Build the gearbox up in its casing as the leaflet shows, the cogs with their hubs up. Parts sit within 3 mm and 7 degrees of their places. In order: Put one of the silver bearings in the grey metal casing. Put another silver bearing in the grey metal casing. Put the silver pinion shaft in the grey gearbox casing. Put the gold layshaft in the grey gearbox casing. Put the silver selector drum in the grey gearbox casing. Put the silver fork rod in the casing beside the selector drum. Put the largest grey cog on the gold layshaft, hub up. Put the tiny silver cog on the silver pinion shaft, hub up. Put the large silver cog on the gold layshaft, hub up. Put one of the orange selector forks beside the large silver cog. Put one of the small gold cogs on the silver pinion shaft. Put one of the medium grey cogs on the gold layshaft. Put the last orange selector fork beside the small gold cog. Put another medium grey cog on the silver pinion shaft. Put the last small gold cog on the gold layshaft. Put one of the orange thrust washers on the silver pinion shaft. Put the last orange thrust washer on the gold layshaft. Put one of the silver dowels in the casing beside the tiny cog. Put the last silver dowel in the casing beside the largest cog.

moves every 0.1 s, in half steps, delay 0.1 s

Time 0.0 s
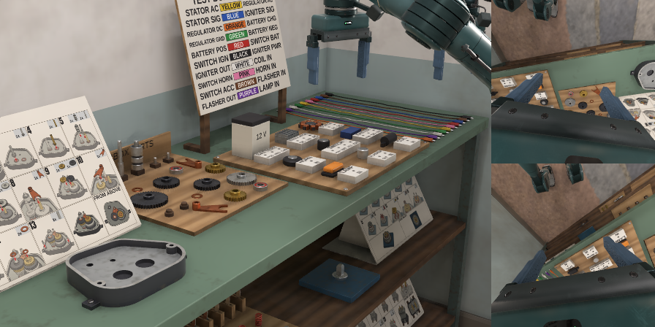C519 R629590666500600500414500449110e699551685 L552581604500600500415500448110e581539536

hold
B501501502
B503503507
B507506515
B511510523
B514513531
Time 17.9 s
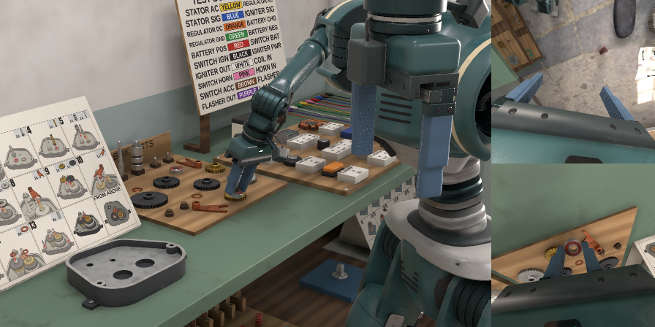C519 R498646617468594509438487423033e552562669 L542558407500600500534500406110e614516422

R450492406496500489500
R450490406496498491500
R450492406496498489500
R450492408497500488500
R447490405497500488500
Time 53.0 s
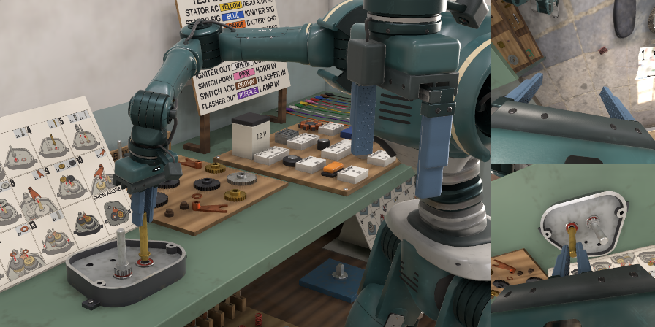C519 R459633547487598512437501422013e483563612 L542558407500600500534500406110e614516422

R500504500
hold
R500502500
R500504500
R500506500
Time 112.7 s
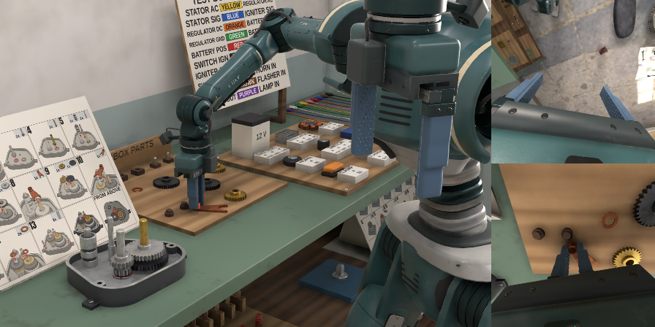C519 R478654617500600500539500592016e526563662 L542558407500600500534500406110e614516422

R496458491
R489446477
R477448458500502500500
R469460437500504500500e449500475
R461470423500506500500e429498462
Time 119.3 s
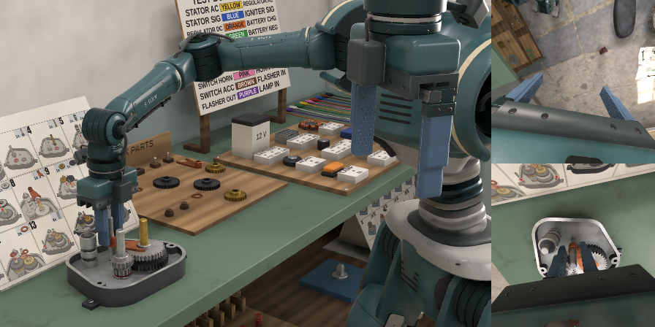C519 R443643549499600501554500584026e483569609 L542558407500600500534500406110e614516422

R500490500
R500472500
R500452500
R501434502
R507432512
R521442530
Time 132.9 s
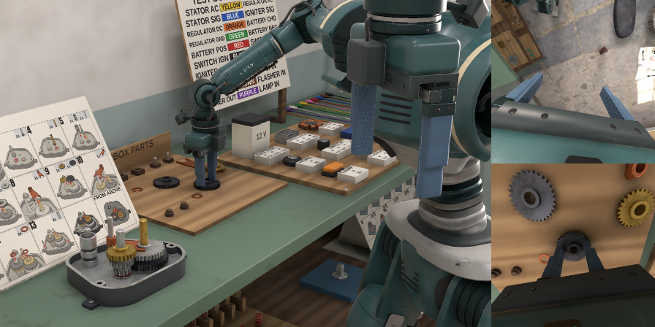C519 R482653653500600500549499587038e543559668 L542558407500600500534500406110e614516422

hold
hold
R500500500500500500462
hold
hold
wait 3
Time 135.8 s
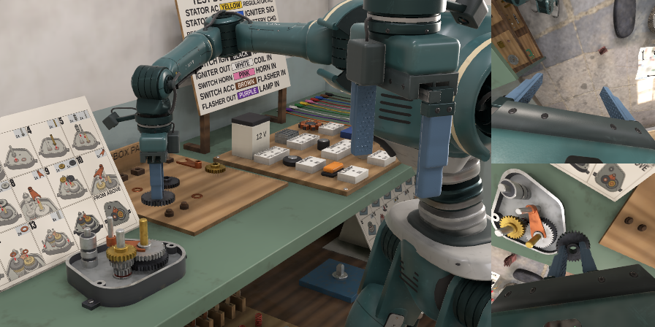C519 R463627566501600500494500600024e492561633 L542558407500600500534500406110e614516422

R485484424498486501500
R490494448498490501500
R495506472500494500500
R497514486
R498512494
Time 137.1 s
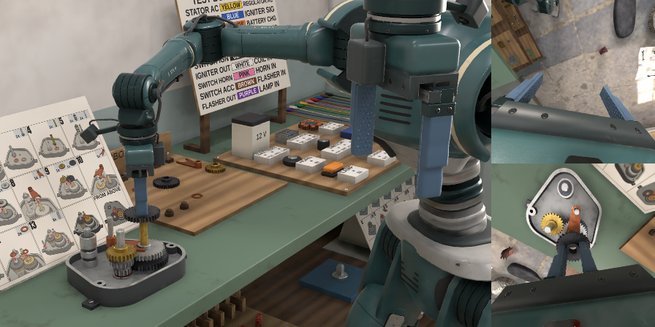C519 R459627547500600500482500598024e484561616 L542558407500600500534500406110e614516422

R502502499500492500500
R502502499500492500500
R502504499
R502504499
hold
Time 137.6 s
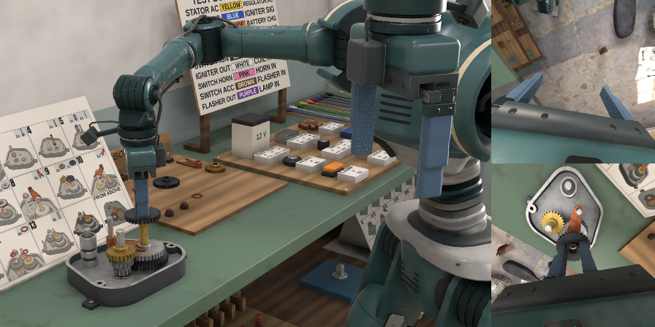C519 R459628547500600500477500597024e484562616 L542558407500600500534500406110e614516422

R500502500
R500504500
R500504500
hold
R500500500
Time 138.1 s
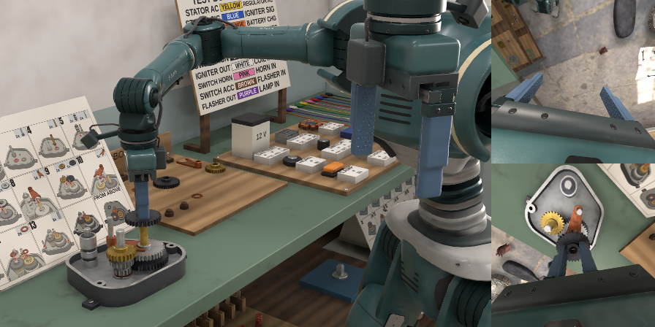C519 R459629547500600500477500597024e484562616 L542558407500600500534500406110e614516422

hold
hold
R500514500
R502530499
R500540500
R499544498
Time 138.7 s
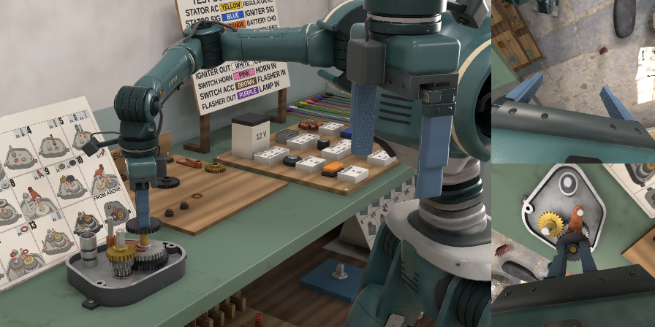C519 R459632547500600500477500597024e484564615 L542558407500600500534500406110e614516422

R500536500
R500522500
R500510500
hold
hold
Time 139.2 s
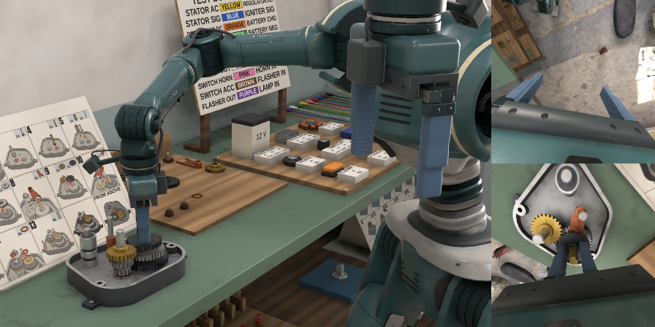C519 R459640547500600500477500597024e484568614 L542558407500600500534500406110e614516422

R500500500500500500510
R500500500500500500508
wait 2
R500498500
R500482500
R501462502
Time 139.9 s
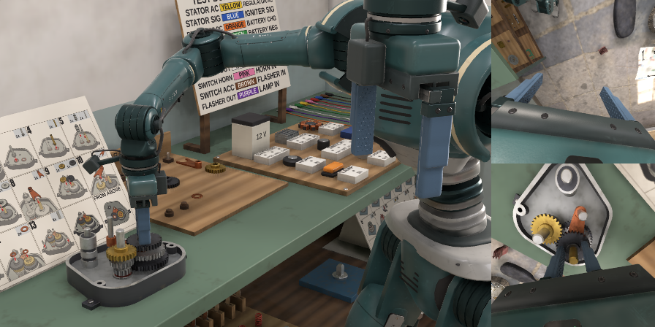C519 R459640547500600501477500597032e484568614 L542558407500600500534500406110e614516422

R502442506
R501434513
R503446535500504500500
R506470564500508500500e521476558
R509494587500512500500e534486575
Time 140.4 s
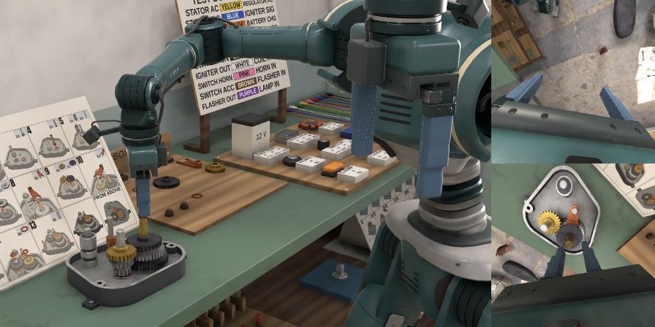C519 R459627550500600500478500598032e486562619 L542558406500600500534500406110e614516422

R511510597500514500500
R512518605500514500500
R511520608502514499500
R512520611502514499500
R511518610499514498500
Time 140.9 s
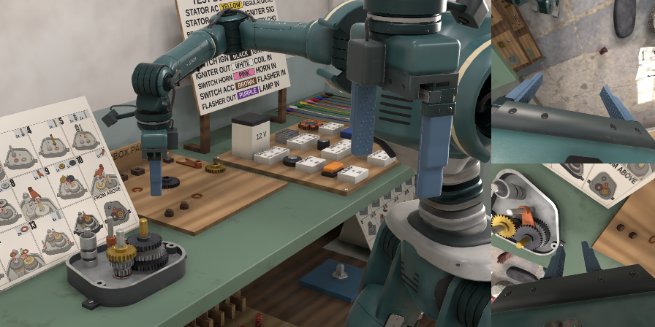C519 R462629577500600500490500600032e498561641 L542558407500600500534500406110e614516422

R511516610500516500500
R511518608502514499500
R511518610502514499500
R511518608500514500500
R511516608500514500500
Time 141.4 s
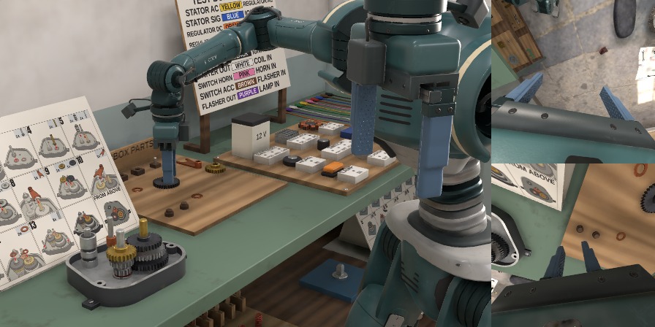C519 R466633607500600500504500600032e517562658 L542558407500600500534500406110e614516422

R511516610502514499500
R509518610502516499500
R509518610500516500500
R511518608500514500500
R511518610500514500500
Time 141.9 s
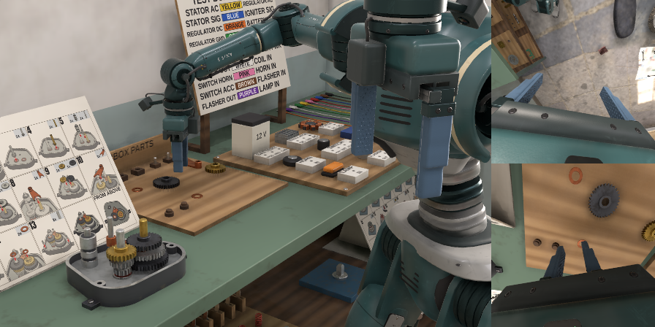C519 R469638636501600500518500598032e533560665 L542558407500600500534500406110e614516422

R511518610500514500500
R511516610501514502500e526502507 Le499500498
R511516608503514501500e516504502
R510516606502514499500e506502500
R509518600500512500500e497502499
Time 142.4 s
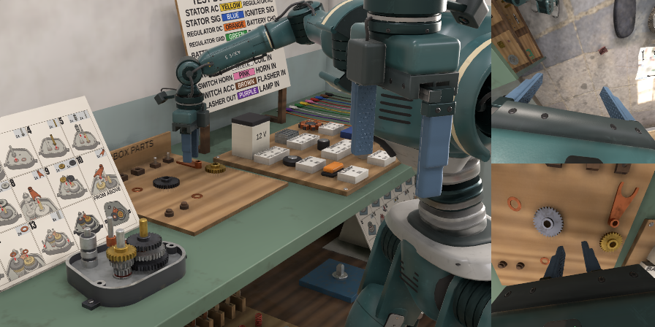C519 R472643666500600500531500595032e541560668 L542558407500600500534500406110e614516422

R508518585500512500500e492502497
R507526560e483502494
R504534537502504499500e480502493
R500534517e480504493
R500528504501502502500e488506496
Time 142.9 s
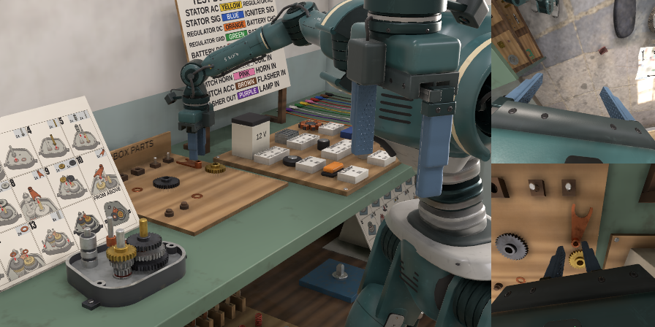C519 R474649686501600500539500592032e537560667 L542558407500600500534500406110e614516422

R500518500
R500512500
hold
hold
R500500500
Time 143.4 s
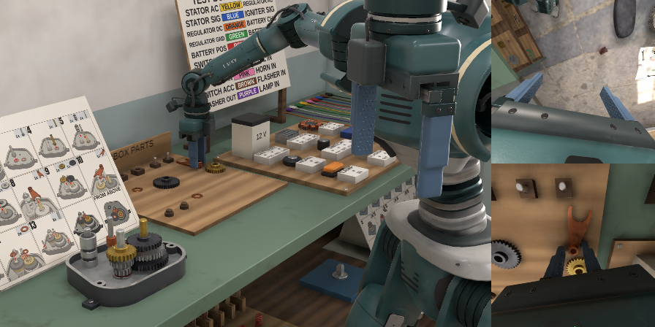C519 R474654687500600500539500592032e535561666 L542558407500600500534500406110e614516422

hold
hold
R500500500500500500468
hold
hold
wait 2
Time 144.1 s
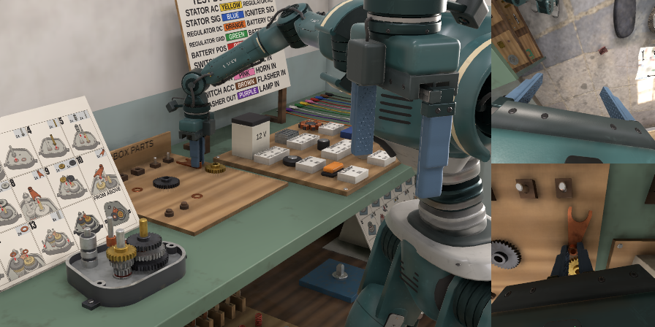C519 R474654687500600500539500592016e535561666 L542558407500600500534500406110e614516422

hold
R499492498
R499476498500498500500
R499466487500492500500
R497470471500484500500
R494478457500476500500
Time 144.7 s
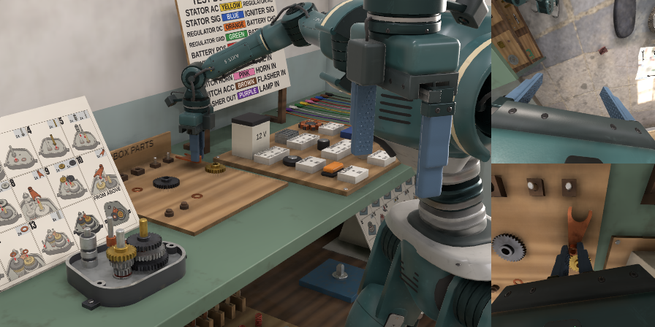C519 R474649684500600500535500593016e538561667 L542558407500600500534500406110e614516422

R493484445500468500500
R493486438500464500500
R492486436500464500500
R493486438499464498500
R495486438499462498500
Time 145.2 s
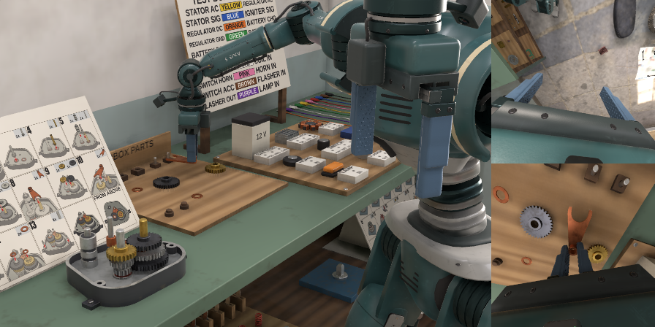C519 R472645669500600501505499600016e540560667 L542558407500600500534500406110e614516422

R494486436500462500500
R492486436500464500500
R492486436498464501500
R494486436498464501500
R494486436500464500500
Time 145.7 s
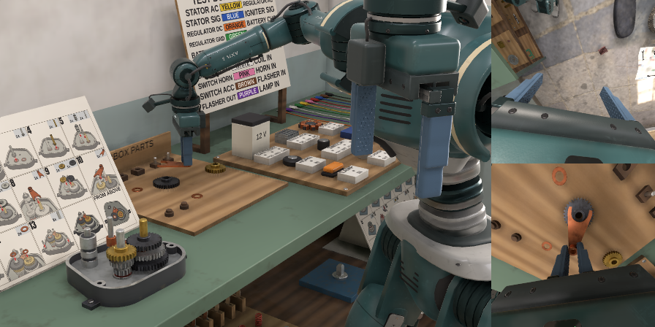C519 R470641652500600500470500596016e538560667 L542558407500600500534500406110e614516422

R493486438500464500500
R492486436500464500500
R492486436500462500500
R494486436499462498500
R494486436497464499500
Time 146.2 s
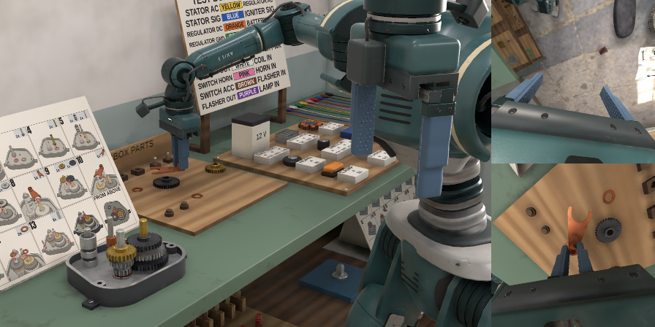C519 R468637635500600501440500580016e533560665 L542558407500600500534500406110e614516422

R492486436500464500500
R493486438500464500500
R492484436500464500500
R492486436500464500500
R492486436500464500500e462496481 Le502500499
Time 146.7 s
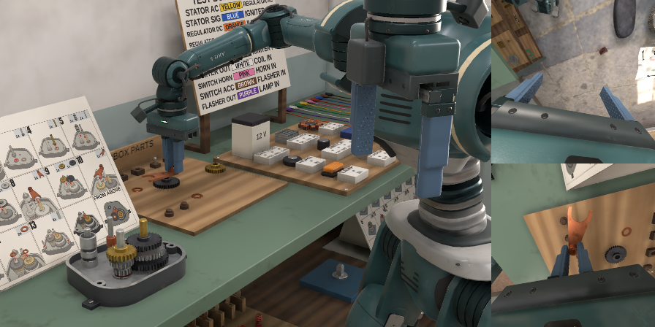C519 R466634617500600500416500555016e524561662 L542558407500600500534500406110e614516422

R492486436498464501500
R492486436498462501500
R493488438500462500500
R488488438500464500500
R486488439500464500500
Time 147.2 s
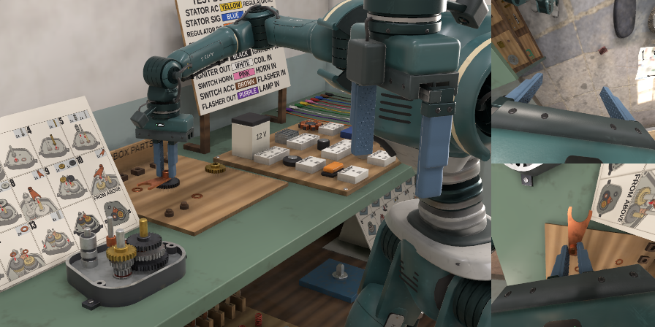C519 R463630600500600500402500522016e514561655 L542558407500600500534500406110e614516422

R485488439500464500500
R484488438498464501500
R484490438498464501500e456490459
R481492441500464500500e459488456
R479490442500464500500e460494454
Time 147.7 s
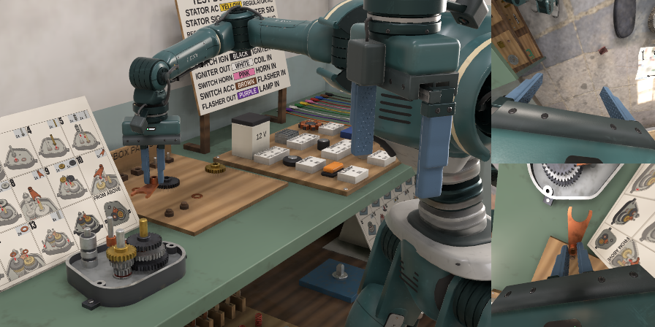C519 R459627583500600500401500488016e502560645 L542558407500600500534500406110e614516422

R478492440500464500500e461498451
R476492439500464500500e461500451
R474492441500464500500
R474494441498462501500
R473494442498464501500
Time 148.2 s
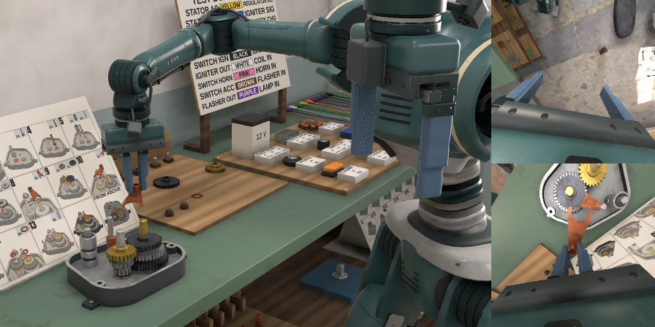C519 R452625567501600501411501455016e491560631 L542558407500600500534500406110e614516422

R472494440501464502500
R472494440501464502500
R476496449500468500500
R482500460500476500500
R487506473498482501500
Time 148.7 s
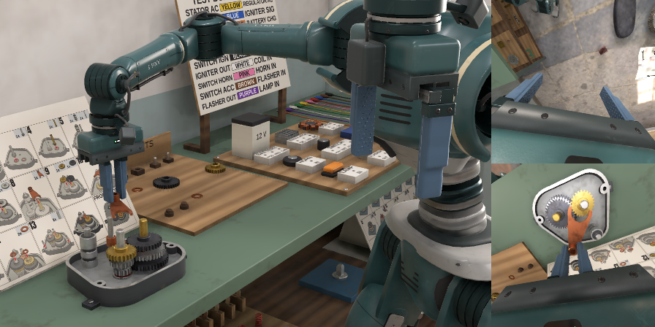C519 R445624552501600501430501429016e484560616 L542558406500600500534500406110e614516422

R491514484498488501500
R495516493
R499514498
R500508500
hold
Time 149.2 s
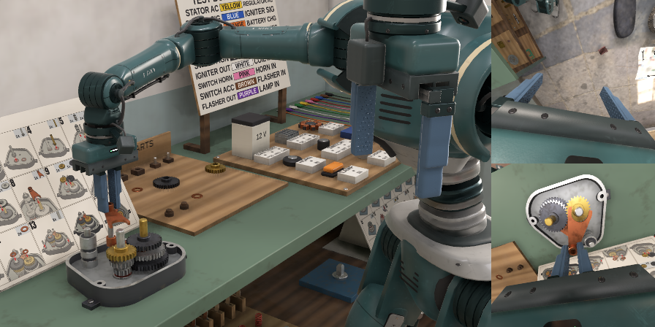C519 R444627549500600500435500424016e483562612 L542558407500600500534500406110e614516422

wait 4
R500502500
hold
R502504499
R501506497
R501506497
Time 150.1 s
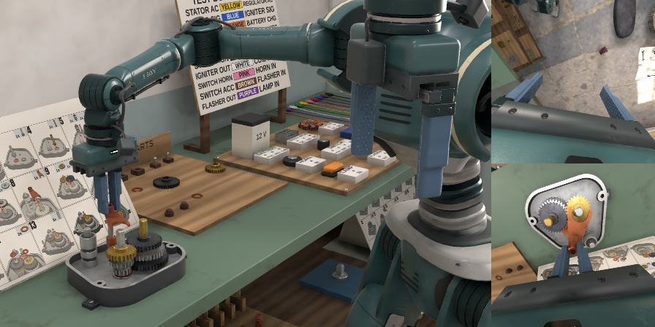C519 R444628549500600500435500424016e483562611 L542558407500600500534500406110e614516422

R500504500
hold
R500502500
R500504500
R500504500
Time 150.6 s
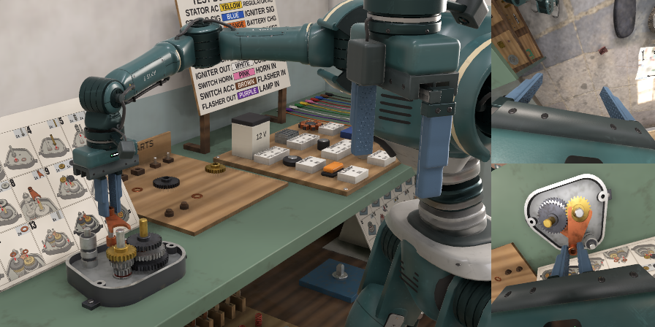C519 R444629549500600500435500424016e483562611 L542558407500600500534500406110e614516422

R500502500
hold
hold
R502512499
R502526499
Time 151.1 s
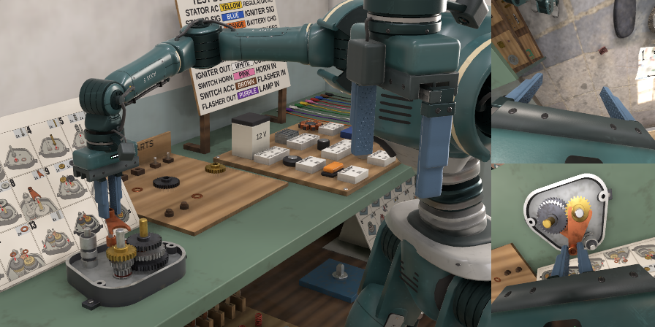C519 R444630549500600500435500424016e483563611 L542558407500600500534500406110e614516422

R500528500
R500522500
R500514500
R500510500
hold
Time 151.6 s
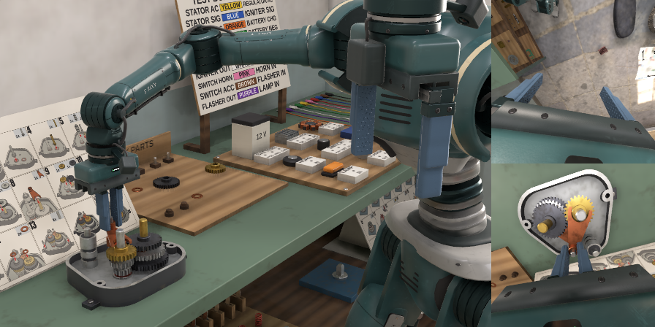C519 R444636549500600500435500424016e483566610 L542558407500600500534500406110e614516422

hold
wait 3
R500500500502500499500
R498502501
R498504501501500497500
R501506502
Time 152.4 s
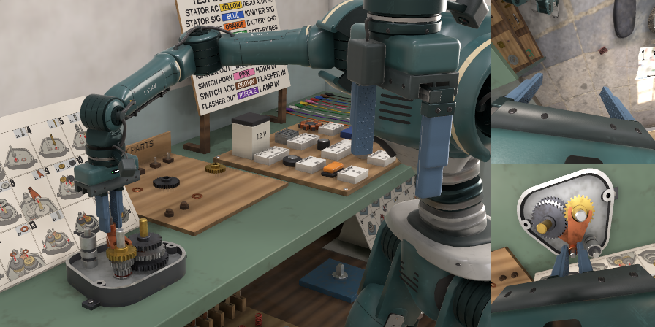C519 R444637549500600501435501424016e483566610 L542558407500600500534500406110e614516422

R500506500
R500506500
R500506500
R500504500
R500504500
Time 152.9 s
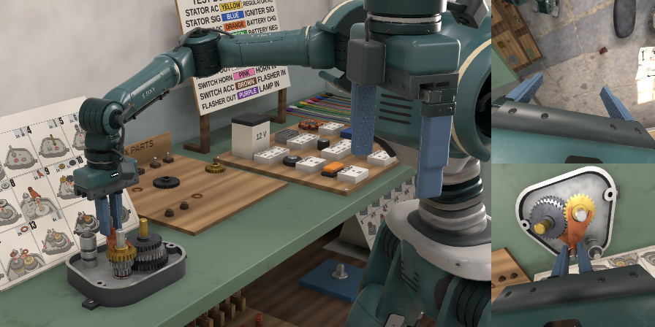C519 R444638549501600502435502424016e483567609 L542558407500600500534500406110e614516422

hold
hold
R500500500500500500510
hold
hold
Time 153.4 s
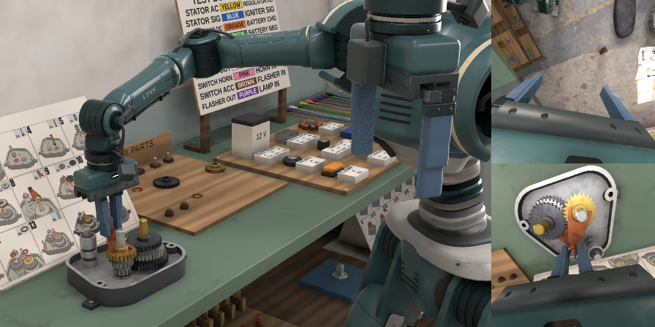C519 R444639549501600501435502424017e483567609 L542558407500600500534500406110e614516422

hold
R500496500
R500484500
R500466500
R502446506
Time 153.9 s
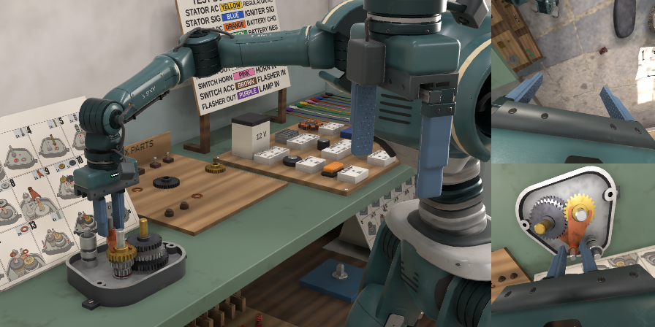C519 R444637549501600501435502424026e483566610 L542558407500600500534500406110e614516422

R504438516
R510450537
R517470558500502500500
R522490577500504500500
R527504590500504500513e538494584
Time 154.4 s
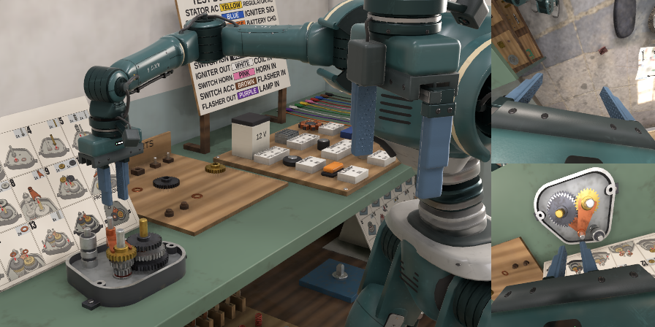C519 R446625556501600501434502425026e485561618 L542558406500600500534500406110e614516422

R530512596500504500500e544494584
R527512599500504500500
R524514603502504499500
R521516601502504499500
R518518600500504500500
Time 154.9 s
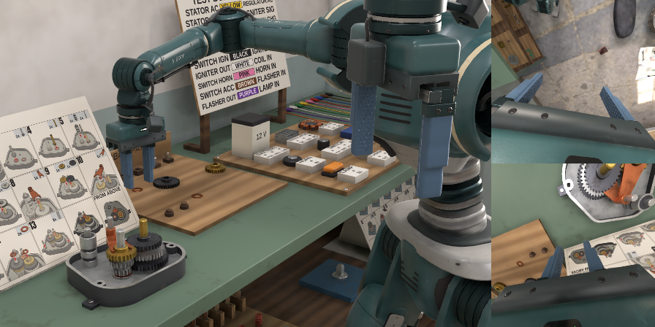C519 R453627583500600501431501427039e498560641 L542558407500600500534500406110e614516422

R517520601500504500500
R514522604500504500500
R510522601500504500500
R507524603502504499500
R504526602500504500500
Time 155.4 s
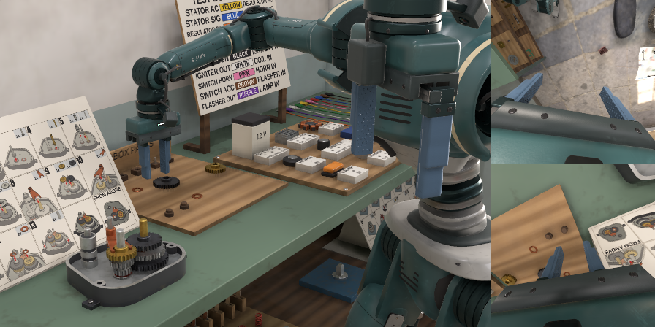C519 R458633610500600501429501430039e514561656 L542558407500600500534500406110e614516422

R501526601500504500500
R499528600500504500500
R497530600500504500500
R496530598500506500500
R493528591
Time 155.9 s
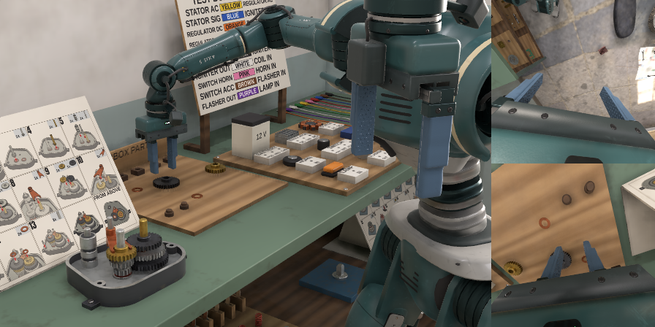C519 R458640638501600500426501432039e524562662 L542558407500600500534500406110e614516422

R493526574
R495532553500502500500
R497536531
R500532515
R500524504
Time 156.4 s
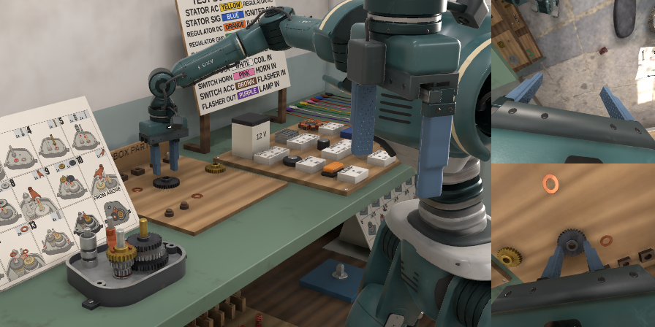C519 R457649656501600500425500434039e524563662 L542558407500600500534500406110e614516422

R500518500
R500512500
hold
hold
hold
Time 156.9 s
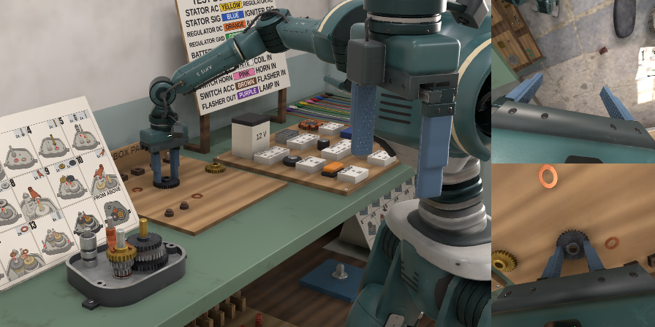C519 R457653656501600500424500434039e523563661 L542558407500600500534500406110e614516422

hold
hold
R500500500500500500461
hold
hold
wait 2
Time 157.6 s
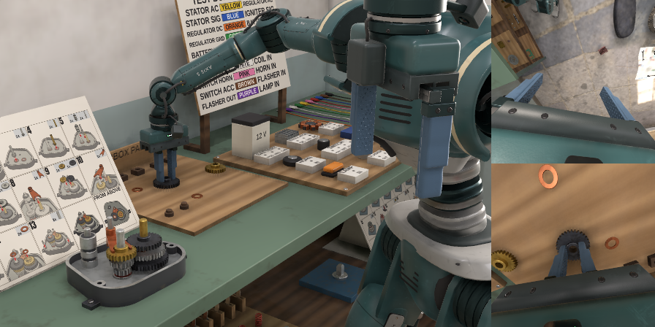C519 R457653656501600500424500434022e523563661 L542558407500600500534500406110e614516422

hold
R499492498
R499474498
R501454487
R503440464
R506442439
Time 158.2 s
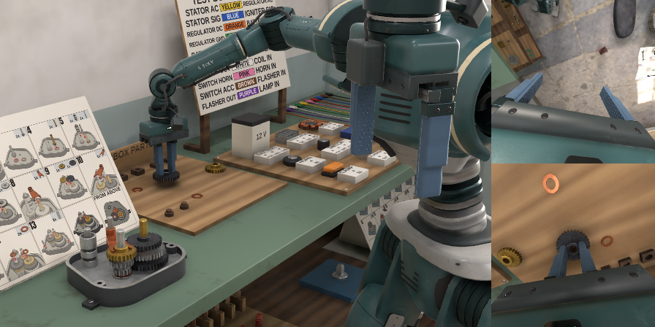C519 R457648655501600500424500434023e525562662 L542558407500600500534500406110e614516422

R509456415
R512468400
R512472394500500500500
R511474392
R508474391e462496481 Le500500500
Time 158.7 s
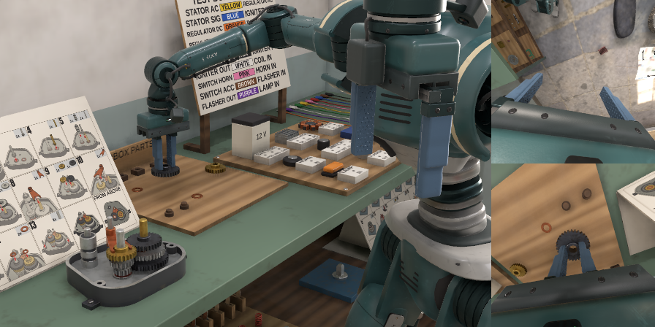C519 R459637633500600501424501435023e525561662 L542558407500600500534500406110e614516422

R506474390
R501474390
R501480390
R499480390
R495480390
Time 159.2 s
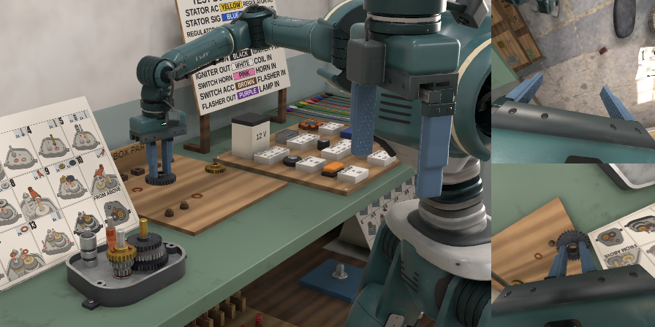C519 R460630603500600501424501435023e512561654 L542558407500600500534500406110e614516422

R492482389
R489482390e437494433
R486484389e437490422
R482486391
R480488390
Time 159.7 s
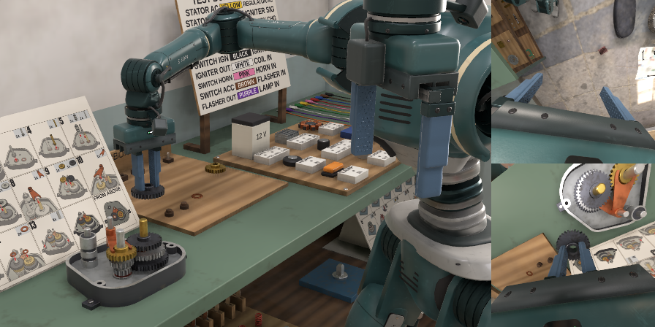C519 R457625570501600501424501435023e495560636 L542558407500600500534500406110e614516422

R478488390
R479490392
R481492404
R484496422
R489502446
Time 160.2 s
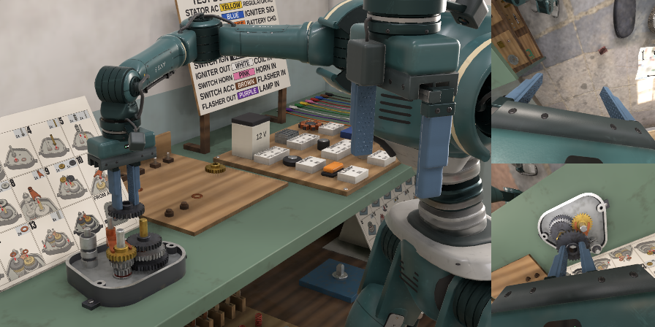C519 R452623542500600501424501435023e483560611 L542558406500600500534500406110e614516422

R494512468
R497514486
R499512496
R499508498
R500504500
